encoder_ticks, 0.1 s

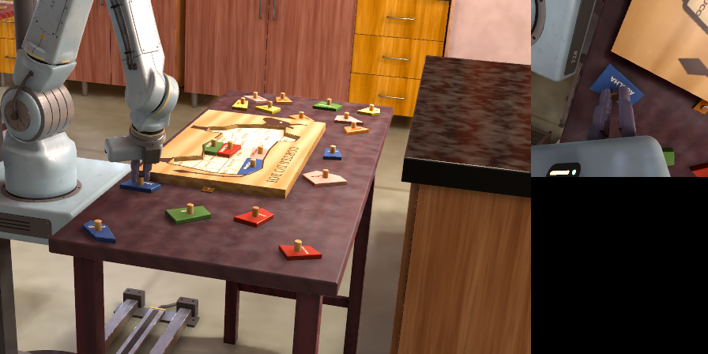R joints 13 17 -4 145 9 41 6, 305 -36 29, -19 25 -95, 79 61 0, 11. Torso joints 466. Base. Camera 849 -1406 575, -20 92 -35, 97 23 5
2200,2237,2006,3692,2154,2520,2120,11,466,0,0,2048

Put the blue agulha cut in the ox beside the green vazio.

2196,2213,2001,3686,2131,2553,2127,8,466,0,0,2048
